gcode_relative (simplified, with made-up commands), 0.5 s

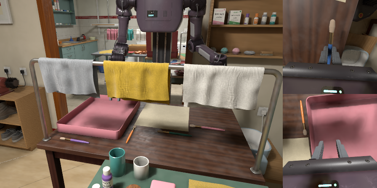R 495 -160 132, 34 0 -94, 0 -100 0, 34. L 242 356 56, 0 0 -100, -100 -7 0, 10. Base. Camera 1380 200 510, -91 -22 -35, -24 97 0

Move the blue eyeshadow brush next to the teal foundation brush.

T1 G91 G1 X0.0 Y-0.3 Z0.0
T2 G91 G1 X57.9 Y-76.4 Z13.0 A0.0 B-0.1 C-1.0 S7.8
